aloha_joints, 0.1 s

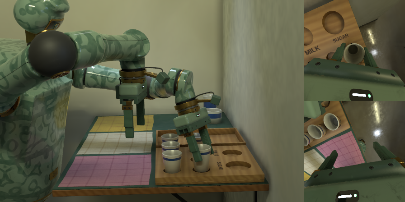R joints 132 32 -101 112 -100 103 -134, 457 -106 167, 0 0 -100, 0 -100 0, 110. L joints 93 7 -73 77 94 -106 74, 628 -27 71, 32 -14 -94, -42 -91 -1, 53. Torso joints 194. Base. Camera 734 -1165 467, -21 96 -21, 98 20 -4
[1.623, 0.117, -1.266, 1.344, 1.634, -1.845, 1.295, 0.48, 2.297, 0.552, -1.758, 1.961, -1.746, 1.791, -2.345, 1.00, 0.194, 0.000, 0.000, 0.000]

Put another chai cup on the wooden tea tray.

[1.614, 0.118, -1.269, 1.344, 1.624, -1.837, 1.291, 0.46, 2.297, 0.552, -1.758, 1.961, -1.746, 1.791, -2.345, 1.00, 0.194, 0.000, 0.000, 0.000]
